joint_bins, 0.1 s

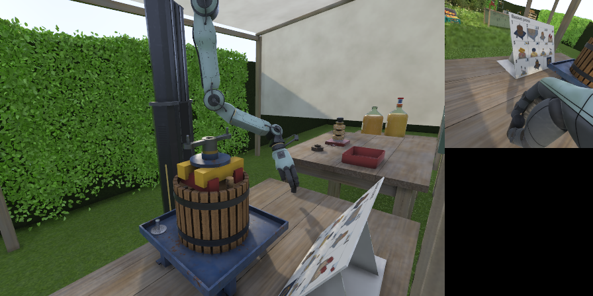R joints -15 -2 69 -45 -64 127, 486 -36 92, 32 2 -95, 7 -100 0, 17, tips 20 38 148, 30 74 150, 8 74 149, -13 51 68. Torso joints 828. Base. Camera 412 -1020 519, -25 93 -26, 97 25 -3

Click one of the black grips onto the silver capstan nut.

136 122 145 132 120 118 5 128 128 128 128 128 128 128 128 128 128 128 128 128 128 128 128
